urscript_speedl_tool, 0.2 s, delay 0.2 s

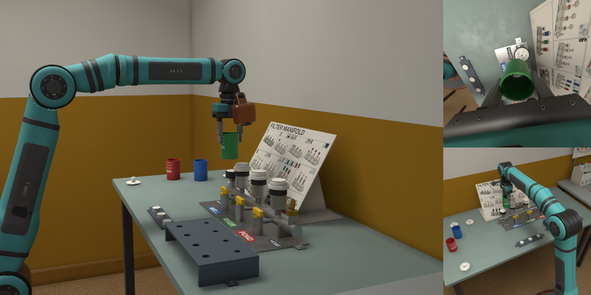R 27 214 1484, 0 100 0, 93 0 36, 57. Camera 439, 0 16 99, 100 0 0

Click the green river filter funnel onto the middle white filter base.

speedl(in_tool([-0.231, 0.027, -0.024, 0.00, 0.00, 0.00]), a=5)
rq_move(146)
